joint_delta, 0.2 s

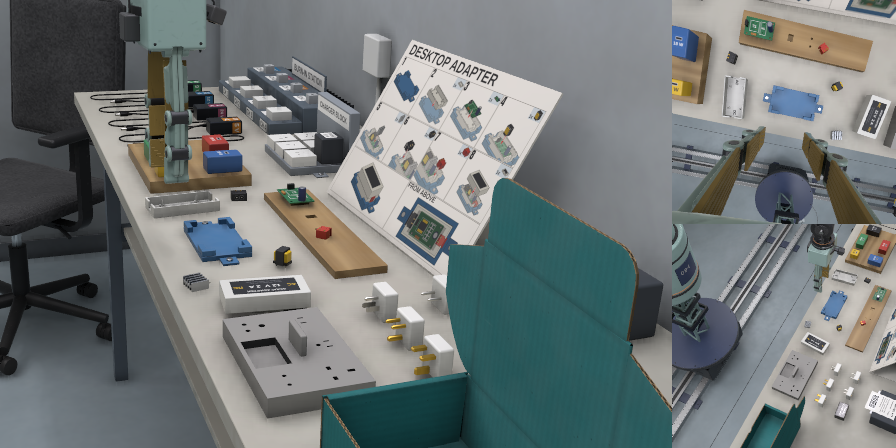R joints -14 45 110 -2 26 12, 739 167 134, -1 -2 -100, 7 -100 2, 74. Torso joints 228. Camera 493 -1105 525, 35 87 -35, 93 -36 4

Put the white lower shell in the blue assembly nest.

R464526461518503516500
